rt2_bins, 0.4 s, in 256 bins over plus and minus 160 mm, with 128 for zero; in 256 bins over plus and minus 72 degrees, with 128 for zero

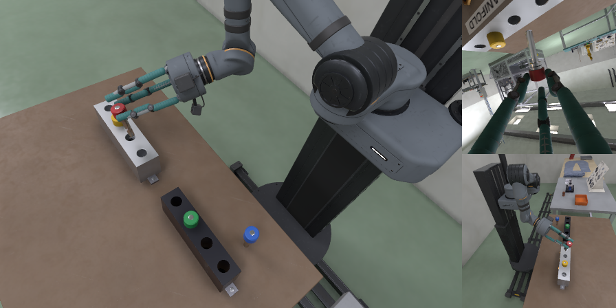R 510 -342 211, 90 -30 -31, 17 91 -39, 39. Base. Camera 646 152 726, -43 -39 -82, -78 61 12

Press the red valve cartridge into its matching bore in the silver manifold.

0 120 126 116 114 117 141 216 128 128 128
